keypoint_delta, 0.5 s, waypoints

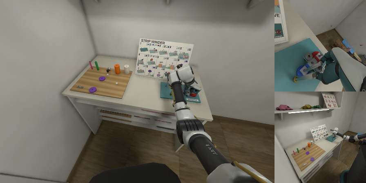R 367 550 515, -1 100 1, 99 1 17, 10, tips 13 28 124, 16 63 125, 6 43 67, -10 40 59, -21 40 53. Base. Head -8 43. Camera 598, 0 72 69, 100 -1 0

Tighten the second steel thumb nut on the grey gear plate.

R498500500512500511492499490t507518495i502484494m500501496r500501498l500501498 B500500500
